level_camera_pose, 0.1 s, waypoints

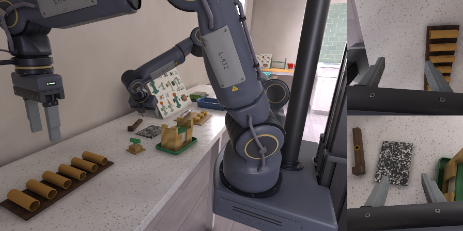R -103 307 949, 21 77 61, 95 -1 -31, 55. L -273 180 439, 0 100 -1, -82 0 57, 68. Base. Camera 432, 0 31 95, 100 -1 0
R474577487521577561595499469055 L432545360500600499418500557068 B500500500

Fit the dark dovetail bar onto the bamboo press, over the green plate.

R463581494517578560597499475055 L432545360500600500418500557068
